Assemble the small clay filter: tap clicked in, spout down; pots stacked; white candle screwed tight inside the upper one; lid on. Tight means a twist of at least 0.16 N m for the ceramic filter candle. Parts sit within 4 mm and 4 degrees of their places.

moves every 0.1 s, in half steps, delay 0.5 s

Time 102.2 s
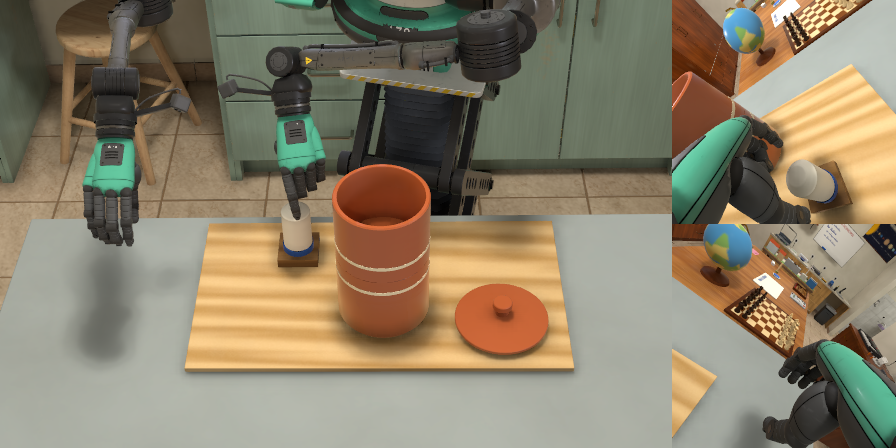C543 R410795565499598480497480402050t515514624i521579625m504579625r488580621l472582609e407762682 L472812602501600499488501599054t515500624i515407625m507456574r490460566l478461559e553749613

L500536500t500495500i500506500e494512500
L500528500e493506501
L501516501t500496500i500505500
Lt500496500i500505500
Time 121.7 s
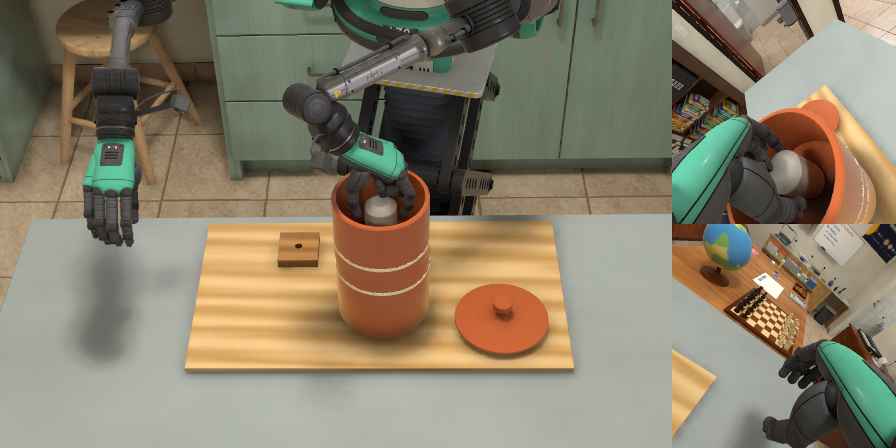C543 R410795564499598480497480402050t515514624i521579625m504579625r488580621l472582609e407762682 L508791567501600500400501501037t515489624i515418625m506456574r490460566l479461559e550737618

L500498500500576500500t502471493i504530492m500500497l501500497
L500498500500596500500m500500497r500500497l501500497e578452498
L500498500500604500500t501476495i503526494m500500497r500500497l501500498
L500498500500606500500t501482497i502519496m500500497r500500497l500500498e598468501
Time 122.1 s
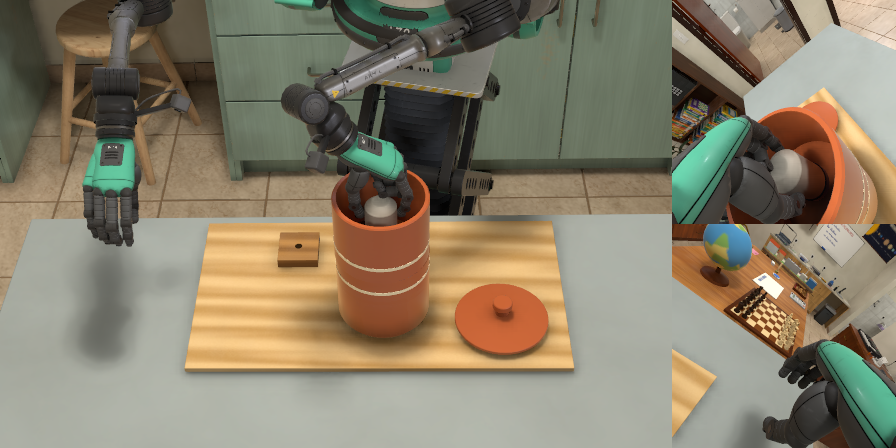C543 R410795565499598480497480402050t515514624i521579625m504579625r488580621l472582609e407762682 L508791567502600500400502506030t515485624i515423625m506456574r490460566l479461559e551736617

L499498501500608500500t500487498i501514498m500500497r500500497l500500498
L499498501500608500500t500491499i501510499m500500497r500500497l500500498e603496501
L499498501501606501500t500493499i501508499m500500497l500499498
L499498501501606501500t500495499i501507499m500500497r500499498e596526500
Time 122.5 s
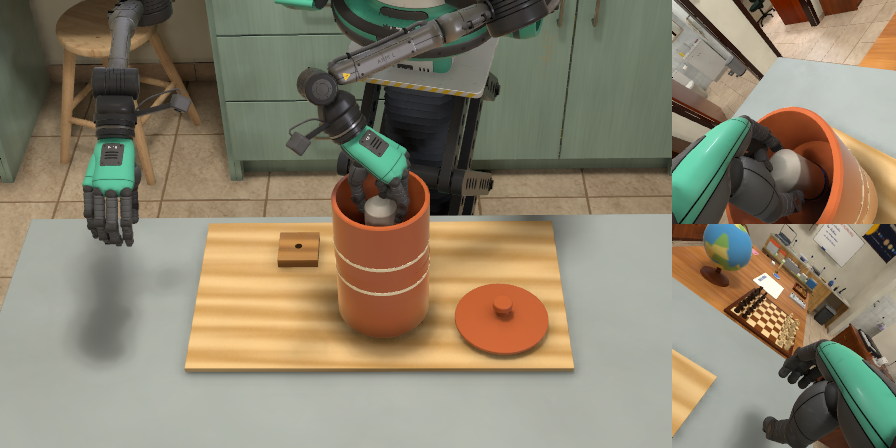C543 R410795565499598480497480402050t515514624i521579625m504579625r488580621l472582609e407762682 L508791567502600500422502562027t515482624i515425625m506456571r490460563l479461556e567727617

L499498501499606501500t500496499i501506499l500499499
L500498503499604501500t500497500i501505500m500500501r499498500l500500501
L501498501500598500500m500500503r499499502l500500502e552548496
L500498500500592500500t500495499i501508499
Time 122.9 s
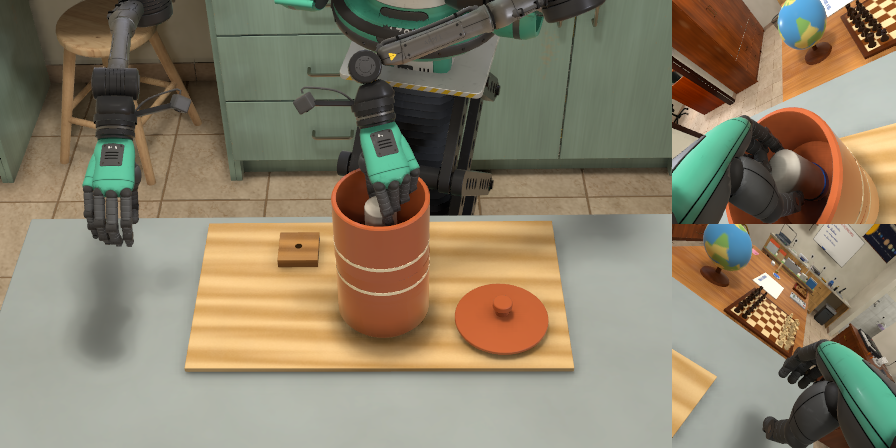C543 R410795564499598480497480402050t515514624i521579625m504579625r488580621l472582609e407762682 L508791567502600500491501600028t515483625i514424626m506456567r490460559l479461554e589726617

L500500500500592500500t500495499i501507499r500500501e513578476
L503500500500596500500t500496499i501506499
L504500499500598500500i501504500r500500501
L501500501500602500500t500495500i501507499
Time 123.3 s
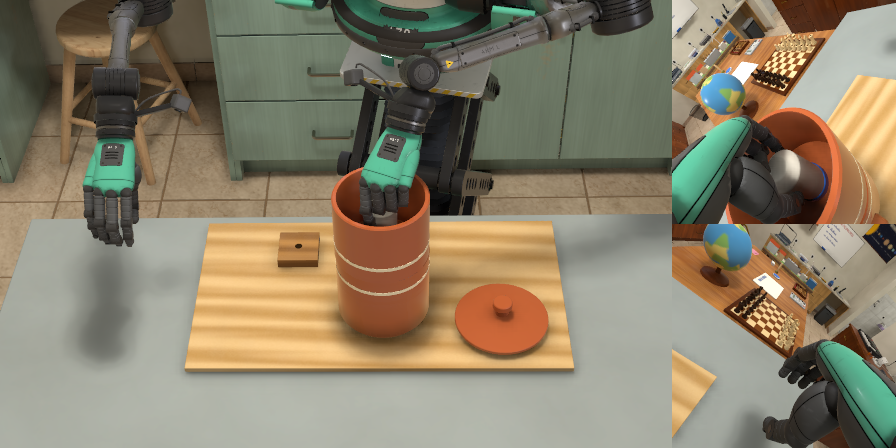C543 R410795564499598480497480402050t515514624i521579625m504579625r488580621l472582609e407762682 L508792568501600500564499577029t515484624i514423626m506456566r490459558l478460553e604736617

L501500501500606500500t499491499i501512498m500500499r500500499l501500499e418526475
L500500500499610499500m500500497r500499497l500499498
L500500500499606499500t500493499i502511498
L501500501500594500500i502510499m500500497r500499498l500499498
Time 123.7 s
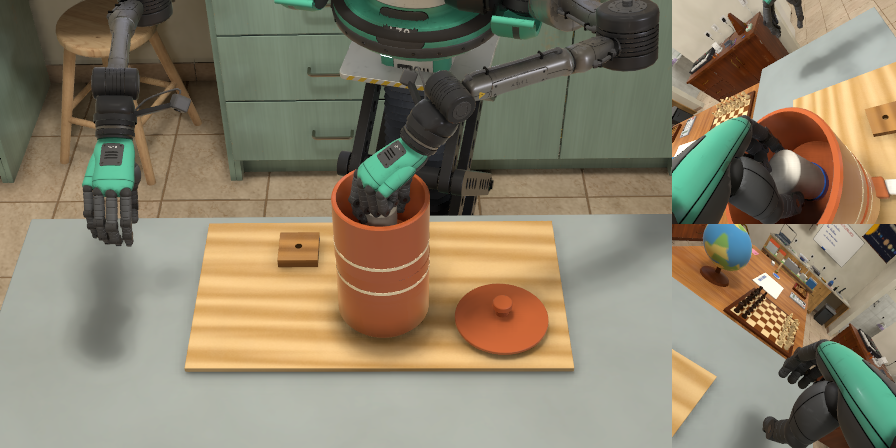C543 R410795564499598480497480402050t515514624i521579625m504579625r488580621l472582609e407762682 L508791568501600500598499518029t516484624i515423626m506456568r490458560l478460555e603750612

L501500501499574499500t499494499m500499498
L503498503500542497500t499492499i501511498r500500499
L503498503500514497500t500491499i501512498
Li501510498r500499499l500500499
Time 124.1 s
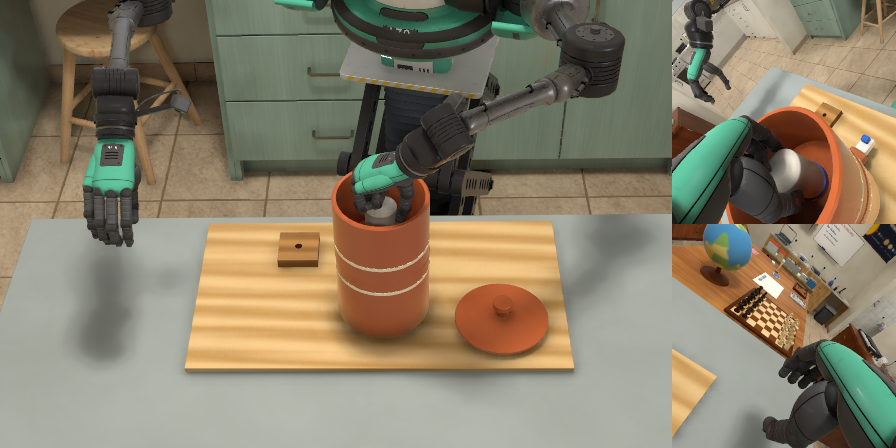C543 R410795564499598480497480402050t515514624i521579625m504579625r488580621l472582609e407762682 L508791567501600500582500442028t515483624i514423625m506456566r490458559l478459553e581754607

Li501509499m500500499r500499499
Lt501494499i501506499
L501498499499500499500t500498500i500502500m500500501r500501500
L501498499497496500500t500501500i500499500m500500501l500500501
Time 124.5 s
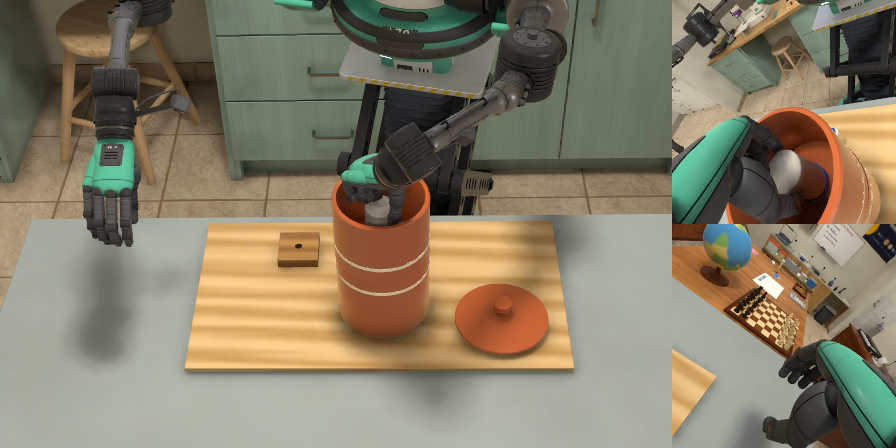C543 R410795564499598480497480402050t515514624i521579625m504579625r488580621l472582609e407762682 L507791568501600501549501413029t514484624i515425625m506455564r490458557l478458552e566754608

L503498500497472500500t500502500e555494493
L504498499500442500500t500502500i500499500
L504500499500416500500t500503500i500498500
L501500499499398501500t500504500i500496500m500501502r500501502l501500501e629496507
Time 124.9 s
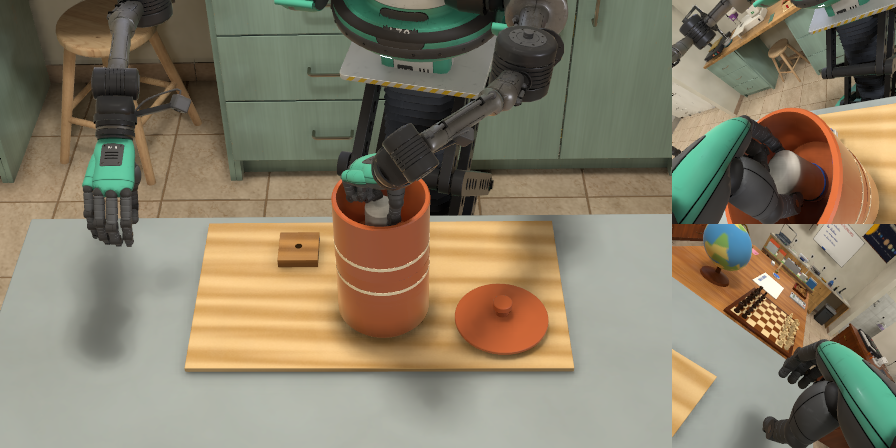C543 R410795564499598480497480402050t515514624i521579625m504579625r488580621l472582609e407762682 L508791567501600501549500413030t514484624i515424625m506455563r490457556l478458551e565754608

L500498500500390503500t501503500i501496500m500501505r500501504l501501503
L500498500500390503500i501496500m500501507l500501503e599476525
L499496501500396503500i500499500m500500506l501502505
Re500498500 L497496503500400503500m500500505r500502503e550454527
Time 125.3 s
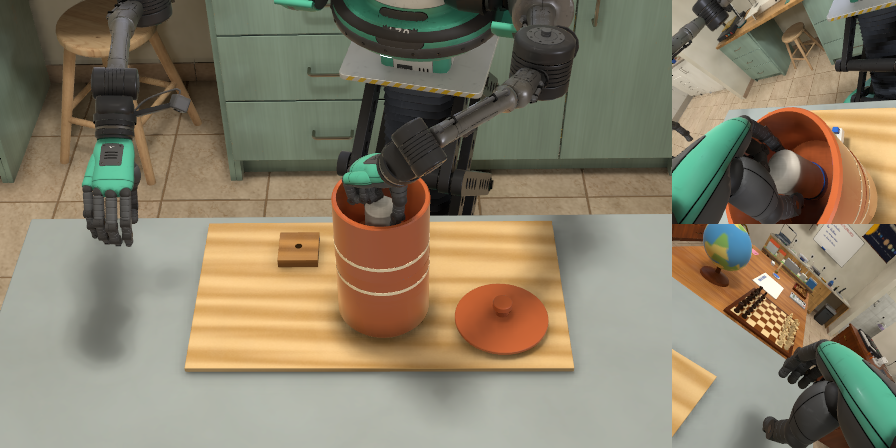C543 R410795565499598480497480402050t515514624i521579625m504579625r488580621l472582609e407762682 L508791567502600499572498430033t514486624i515421625m506455564r490458557l478458552e582754607

L497498503500402503500r500502503
L499498501499404501500m500500502r500501503l500500502
L499498501499402501500r500500502
L499498501500400500500e460448506
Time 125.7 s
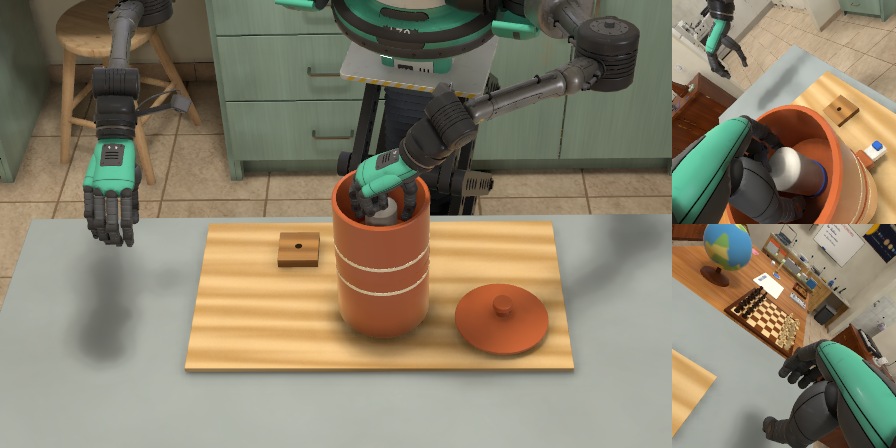C543 R410795564499598480497480402050t515514624i521579625m504579625r488580621l472582609e407762682 L508791567503600500600497503038t515489624i515416625m506456570r490459561l478459555e602749612

L499498501500396500500r500499502
L499498499500392500500e419458499
L500502500500390500500
L500500500501390499500e400480499
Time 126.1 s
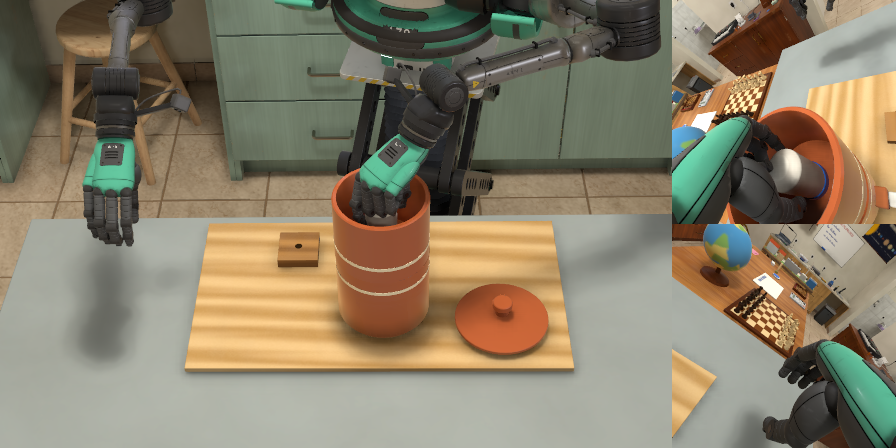C543 R410795565499598480497480402050t515514624i521579625m504579625r488580621l472582609e407762682 L508791568502600500572498569038t515489624i515417625m506456574r490461564l479461559e604738616

L499500501501390499500
L500498503501390499500
L500500503501390499500e394522502
L500502503503390497500
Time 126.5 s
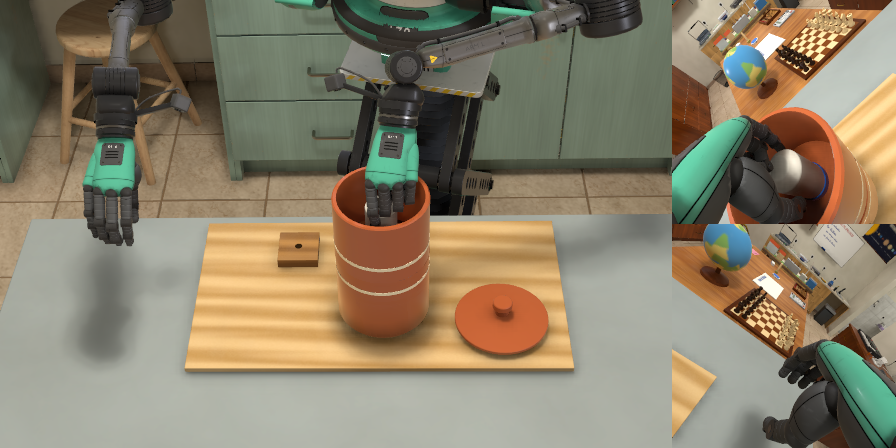C543 R410795565499598480497480402050t515514624i521579625m504579625r488580621l472582609e407762682 L508791567500600500503500600038t515489624i515417625m506456574r490460566l479461559e589730615

L499502504501398499500
L499502504501412499500e419532516
L500500503500438500500e439510521
L499496501499472501500
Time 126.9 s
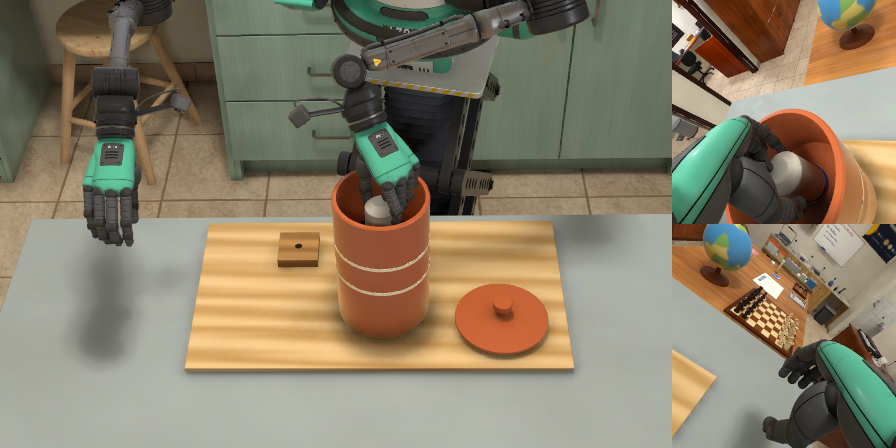C543 R410795565499598480497480402050t515514624i521579625m504579625r488580621l472582609e407762682 L509791567500600499429500570038t515489624i515417625m506456574r490460566l479461559e567731615

hold
hold
hold
L500498500501504499500t500495500i500505500
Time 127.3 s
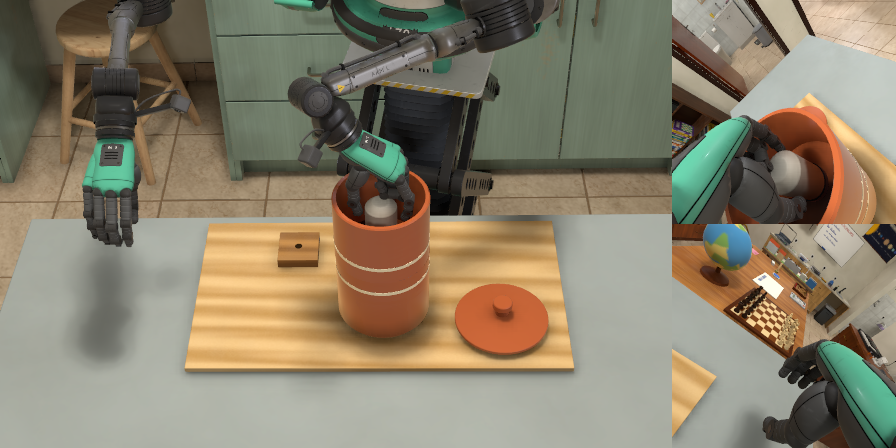C543 R410795564499598480497480402050t515514624i521579625m504579625r488580621l472582609e407762682 L508791567502600500400502507038t515489624i515417625m506456574r490460566l479461559e551737617

L499498501501506499500
L499500501501506499500t500495500i500505500
L500500500500508500500t500496500i500504500
L500500500500528500500t500492499i501509499r500500499
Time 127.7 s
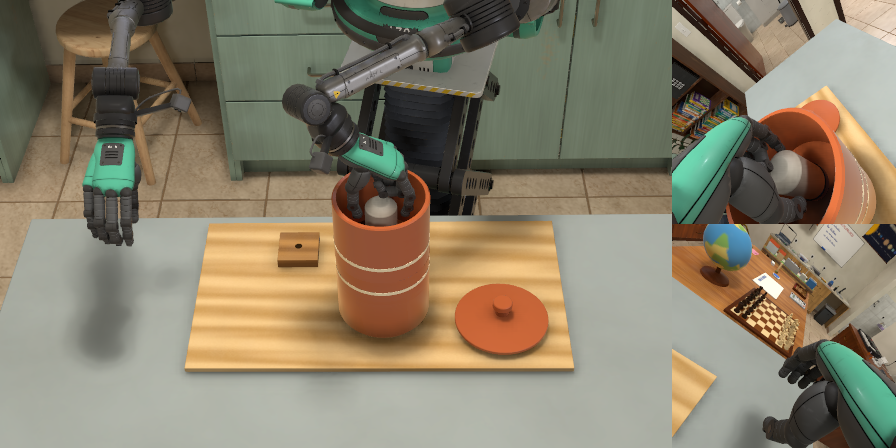C543 R410795565499598480497480402050t515514624i521579625m504579625r488580621l472582609e407761682 L508791567501600500400501500038t515489624i515417625m506456574r490460566l479461559e550737618

L500498500500554500500t501479496i502522495m500500497r500500497l500500498
L500498500500580500500t502468491i504532490l501500497
L500498500500598500500t502472493i504529492m500500497r500500497
L500498500500606500500t501475495i504526494m500500497r500500497l501499498e595458501
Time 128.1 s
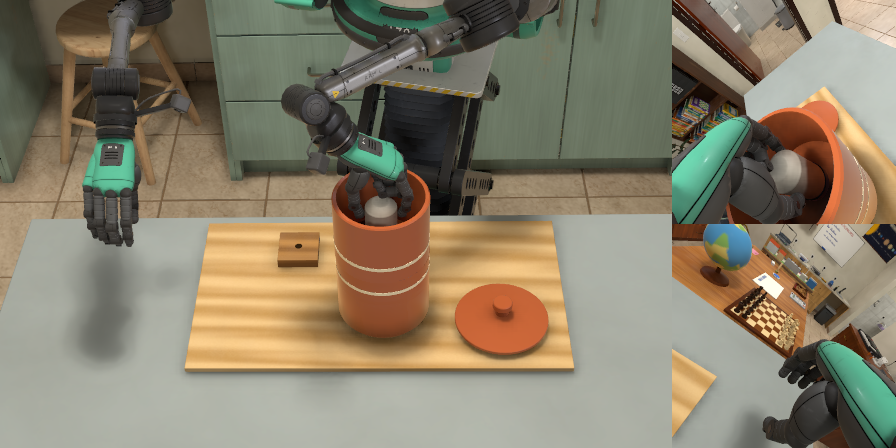C543 R410795565499598480497480402050t515514624i521579625m504579625r488580621l472582609e407761682 L508791567502600501400502504031t515485624i515422625m506456574r490460566l479461559e550737618

L500498500499608501500t501481496i504521496m500500497l501500498
L499498501500608500500t501485498i502515498m500500497r500500497l500500498e603484501
L499498501500608500500t500489498i501511498m500500497r500500497l500500498
L499498501500606500500t500492499i500509499m500500497l500500498e600512501
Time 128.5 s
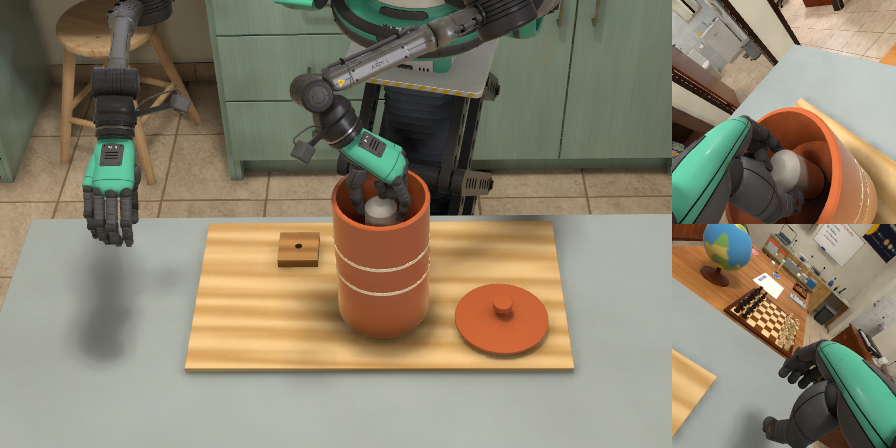C543 R410795565499598480497480402050t515514624i521579625m504579625r488580621l472582609e407761682 L508791567502600500413502549027t515482624i514424625m506456571r490460563l479461557e563729617

L500498500500606500500t500494499i501507499m500500497r499499498l500499498
L500498500500606500500t500495500i501506500
L500498500500602500500t500497500i501504500m500500501r499498500l500499500e568546497
L500498500500596503500m500500503r500499502l500500502
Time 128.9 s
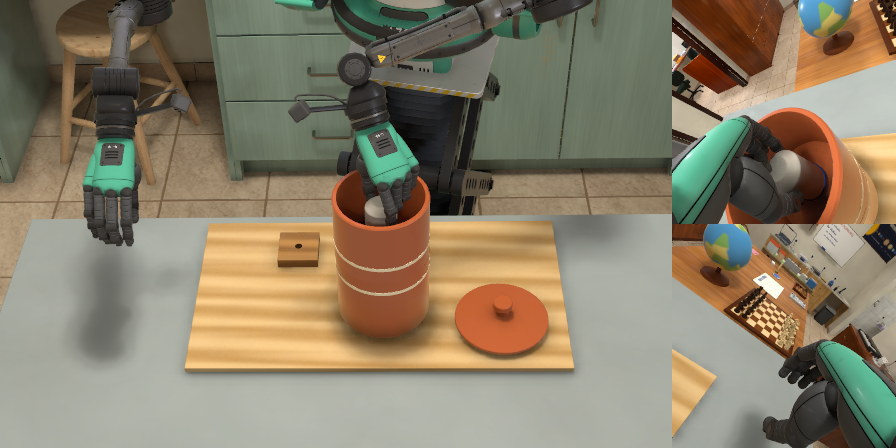C543 R410795565499598480497480402050t515514624i521579625m504579625r488580621l472582609e407762682 L508791567502600500475501597028t515483624i515424625m506456568r491460560l479460555e585725617

L500500500501592501500i501503499m500500504r500500503l500501503
L501500499500592500500t500497499m500500504r500501503e510578476
L501500499500594500500t499497500l501501502
L503502500503598500500t499492499i501506499
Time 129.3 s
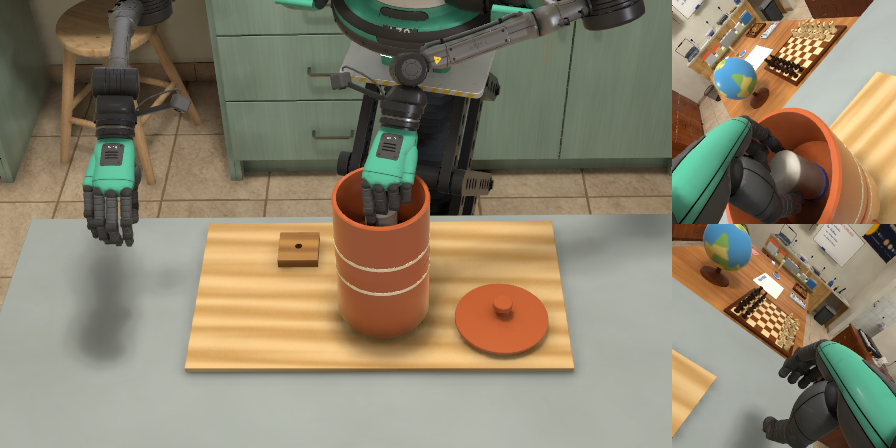C543 R410795565499598480497480402050t515514624i521579625m504579625r488580621l472582609e407762682 L508791568503600500552499586029t515484624i515424626m506456564r490459558l479459552e602733617

L501500501501604499500t499487498i501513498m500500499r500499500l501500500
L500502503501608499500t500481496i502520496m500500497r500499498l500499498e409524475
L499502501500610500500t500480496i502523496r500500497
L500500503500604500500t501483497i503520497m500500497r500499497l500499498
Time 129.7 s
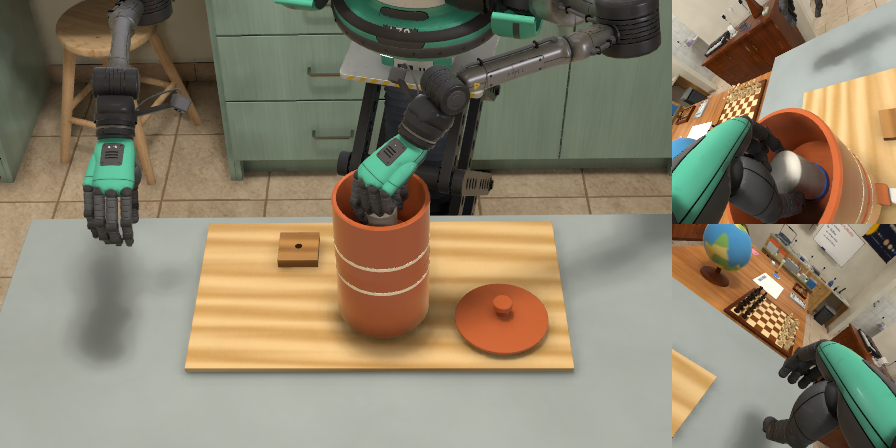C543 R410795565499598480497480402050t515514624i521579625m504579625r488580621l472582609e406762682 L508791568502600499595499532030t516484624i515423625m506456569r490459561l478460555e604748613

L501500501500592500500t500485497i502518497m500500497r500499497l500499498
L500500503501570499500t500489498i502514498m500500497l500499498
L501500504500536497500t500492499i501511499r500499498l500499498
Lt500493499i501508499m500499498
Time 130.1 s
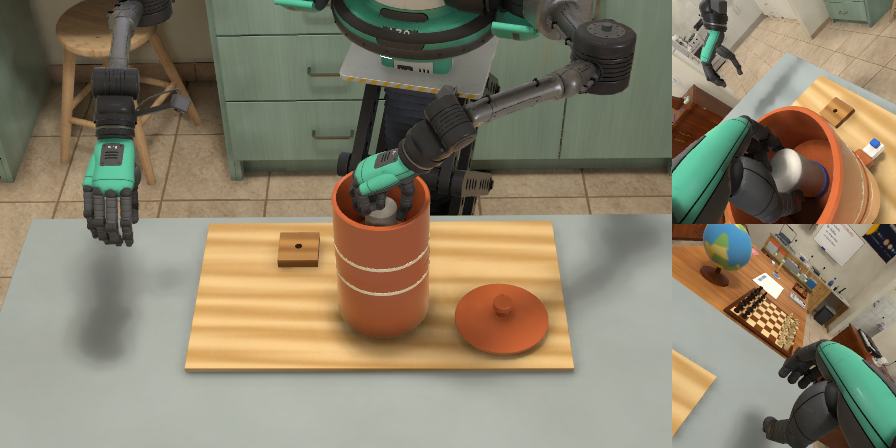C543 R410794564499598480497480402050t515514624i521579625m504579625r488580621l472582609e407761682 L508791567501600499590499456027t515482624i515423625m506456568r490459561l479460555e587754608

L503500500t501494500i501505500m500499500l501500500
Lt501495500i501504500m500500502r500500501l501501501
Li501503500m500501503r500501503l501501502
Lt501497500i501502500m500500501r500501501
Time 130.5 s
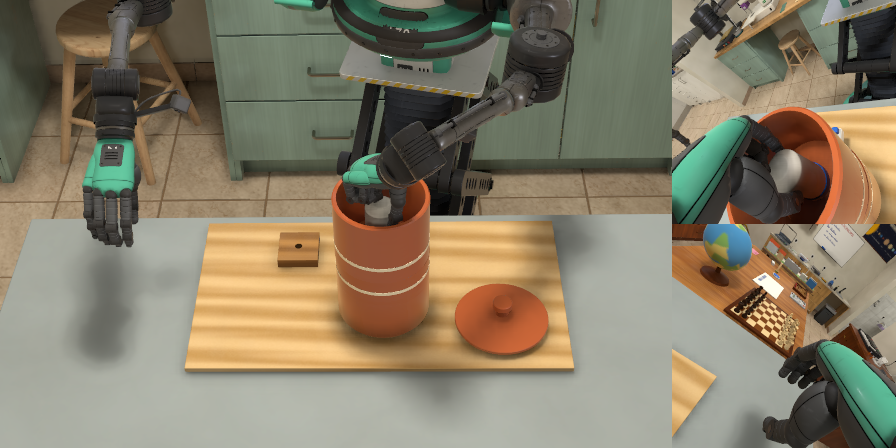C543 R410795564499598480497480402050t515514624i521579625m504579625r488580621l472582609e407762682 L507791567500600501550501413028t514484624i515424625m507456564r490458557l478458552e566754608

L503502500t500499500i500501500m500499498r500500499l500499499
L503502500499492499500t500501500i499500500l500500499
L501502499499468499500t500502500i500499500l500499499e551496491
L501502499500440500500t500503500i500498500
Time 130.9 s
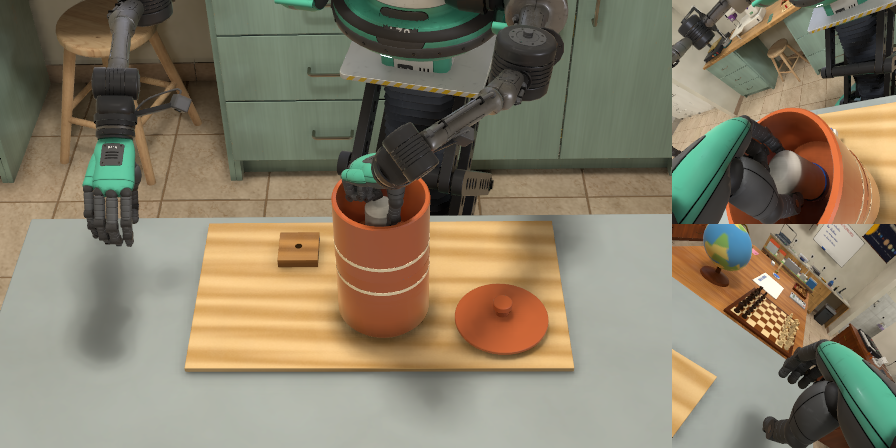C543 R410795565499598480497480402050t515514624i521579625m504579625r488580621l472582609e407762682 L507791567501600500548500412030t514484624i515424626m506456565r490457557l479459552e565754608

L504500499500416500500t500503500i500497500
L503498500500402503500t500504500i500495500m500501503r500500502l500501501e626494507
L500496500500396503500t501502500i500495500m500501506r500501504l501502504
L499496501500396503500i500497499r500501503l500501504
